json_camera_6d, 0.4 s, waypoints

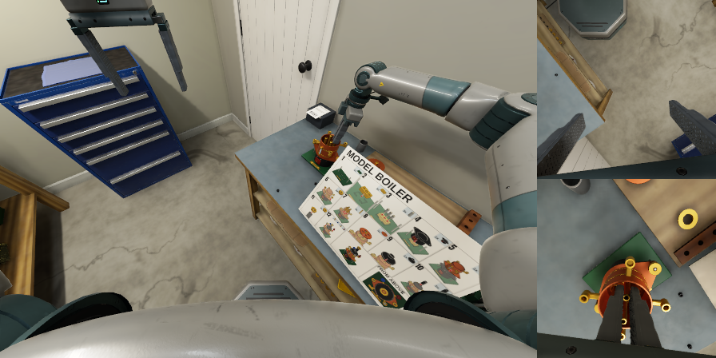R 288 -168 761, -10 57 81, -20 79 -58, 10. L -278 -223 432, 0 59 80, -99 13 -10, 128. Base. Camera 658, 0 -59 -81
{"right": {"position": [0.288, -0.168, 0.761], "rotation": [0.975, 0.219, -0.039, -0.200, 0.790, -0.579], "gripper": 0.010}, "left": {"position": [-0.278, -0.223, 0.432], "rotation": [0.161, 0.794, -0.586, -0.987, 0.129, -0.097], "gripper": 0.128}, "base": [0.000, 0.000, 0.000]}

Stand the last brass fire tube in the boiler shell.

{"right": {"position": [0.288, -0.168, 0.762], "rotation": [0.975, 0.219, -0.039, -0.201, 0.791, -0.578], "gripper": 0.025}, "left": {"position": [-0.278, -0.223, 0.432], "rotation": [0.162, 0.794, -0.586, -0.987, 0.128, -0.098], "gripper": 0.128}, "base": [0.000, 0.000, 0.000]}
